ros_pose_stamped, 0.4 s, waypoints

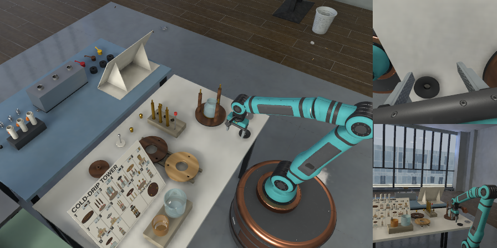R 407 0 57, 0 0 -100, 100 -1 0, 84. Base. Camera 39 1045 1340, 37 -55 -75, -82 -58 2
pose: {position: {x: 0.4075, y: -0.0004, z: 0.0572}, orientation: {x: -0.710, y: -0.705, z: 0.000, w: 0.001}}
gripper: {position: 0.0843}
base: {forward: 0.0000, left: 0.0000, turn_left: 0.000}

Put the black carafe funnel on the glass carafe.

pose: {position: {x: 0.3989, y: -0.0152, z: 0.0574}, orientation: {x: -0.709, y: -0.705, z: -0.001, w: 0.000}}
base: {forward: 0.0001, left: 0.0000, turn_left: 0.000}
